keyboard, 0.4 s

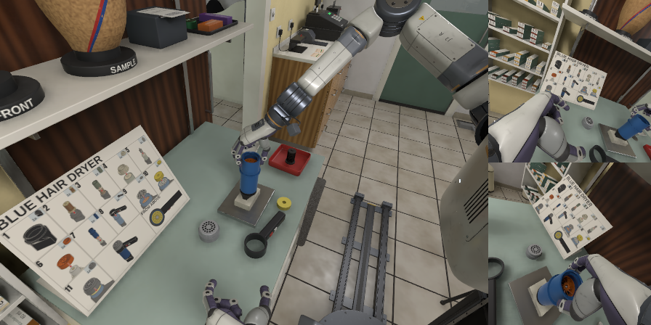R 38 496 601, 0 100 1, -100 0 -7, 49, tips 16 17 124, 25 82 125, 6 81 125, -10 43 56, -22 42 51. L 3 456 199, 9 50 86, 99 0 -10, 52, tips 15 -1 124, 15 -92 125, 6 -43 75, -10 -40 66, -22 -39 59. Base. Camera 688, 2 64 77, 100 -3 0

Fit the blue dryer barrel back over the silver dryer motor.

R> a1 r1 s2 e37 x15
